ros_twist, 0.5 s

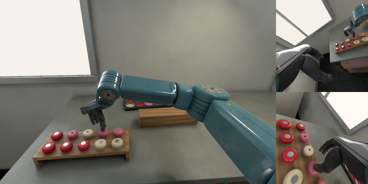R 645 -153 83, -1 1 -100, 99 11 -1, 47, tips 14 15 124, 24 77 125, 7 77 125. L 420 116 328, 0 0 -100, -100 0 0, 66, tips 15 -7 124, 21 -87 126, 4 -87 125. Base. Head -34 24. Camera 203 -50 418, 76 -50 -41, -55 -83 0

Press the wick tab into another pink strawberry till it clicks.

right_twist: {linear: {x: -0.002, y: 0.000, z: 0.053}, angular: {x: 0.00, y: 0.00, z: 0.00}}
right_gripper: {position: 0.043}
right_thumb: {thumb_x: 0.002, thumb_y: 0.003, thumb_z: 0.000}
right_index: {index_x: 0.000, index_y: 0.000, index_z: 0.000}
right_middle: {middle_x: 0.000, middle_y: 0.000, middle_z: 0.000}
left_twist: {linear: {x: 0.000, y: 0.000, z: 0.000}, angular: {x: 0.00, y: 0.00, z: 0.00}}
left_gripper: {position: 0.066}
left_thumb: {thumb_x: 0.000, thumb_y: 0.000, thumb_z: 0.000}
left_index: {index_x: 0.000, index_y: 0.000, index_z: 0.000}
left_middle: {middle_x: 0.000, middle_y: 0.000, middle_z: 0.000}
cmd_vel: {linear: {x: 0.000, y: 0.000}, angular: {z: 0.000}}
head: {pan: 0.00, tilt: 0.00}
